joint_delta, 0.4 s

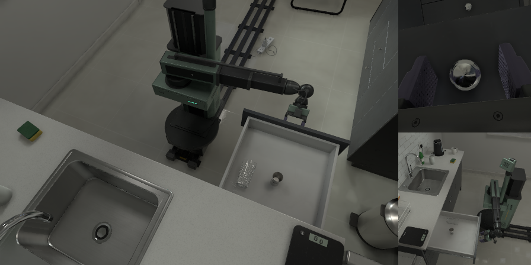R joints -95 142 142 -48 -94 93, 127 681 800, 75 0 -67, 0 100 0, 72. Torso joints 452. Camera 882 586 1872, -44 -26 -86, -41 91 -7

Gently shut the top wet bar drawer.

R500500500501500500460 T501
